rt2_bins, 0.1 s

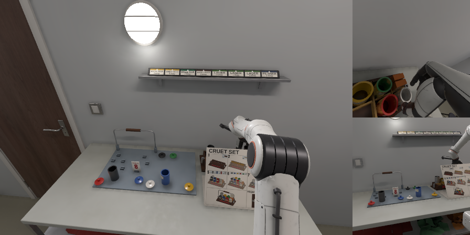R 772 -191 126, -4 -3 -100, 65 -76 0, 37, tips 21 26 177, 21 107 178, 9 62 105, -14 58 93, -31 56 83. Base. Camera 33 163 785, 87 7 -49, 8 -100 0

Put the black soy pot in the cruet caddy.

0 127 133 140 128 128 127 185 128 128 128 128 128 128 128 128 128 128 128 128 128 128 128 128 128 128
